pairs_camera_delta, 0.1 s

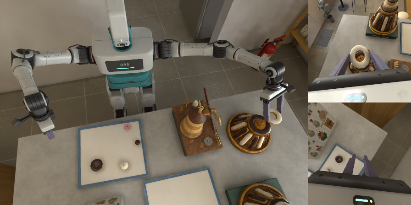R -489 144 915, -22 57 79, -58 -73 36, 32. L 608 63 997, 29 80 52, -85 47 -25, 78. Base. Camera 1204, 2 -45 -89

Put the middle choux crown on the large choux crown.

R: position x=+0 y=+0 z=+0 rotation rx=-0.1 ry=+0.0 rz=+0.0 | L: position x=-1 y=+7 z=+14 grip=-3 | base forward=+0 left=+0 turn_left=+0.0
